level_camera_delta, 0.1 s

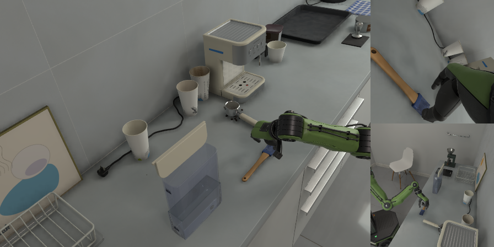R 194 815 873, 27 89 37, -76 -3 64, 32, tips 15 14 124, 15 79 125, 6 44 75, -10 41 65. Camera 868, -7 62 78, 99 11 0

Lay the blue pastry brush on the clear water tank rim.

R500508499500500500499t500500500i500500500m500500500r500500500
